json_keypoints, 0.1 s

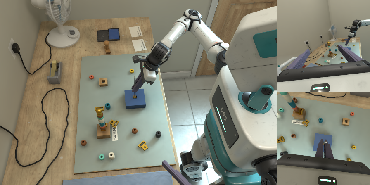R 421 -310 114, 41 0 -91, -1 -100 -1, 5. L 424 175 293, 56 -83 -7, -83 -55 -6, 128. Base. Camera 488 386 1015, -7 -60 -80, -99 11 1
{"right": {"points": [372.3, -310.3, 223.5, 421.1, -297.1, 113.9, 421.0, -322.4, 113.7]}, "left": {"points": [357.2, 273.8, 300.9, 362.6, 133.5, 288.2, 485.5, 215.6, 297.0]}, "base": [0.0, 0.0, 0.000]}

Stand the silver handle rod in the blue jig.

{"right": {"points": [372.9, -310.7, 223.5, 421.8, -278.3, 113.9, 421.3, -343.6, 113.8]}, "left": {"points": [357.2, 273.5, 301.0, 362.7, 133.2, 288.2, 485.5, 215.3, 297.0]}, "base": [-0.1, 0.0, 0.000]}
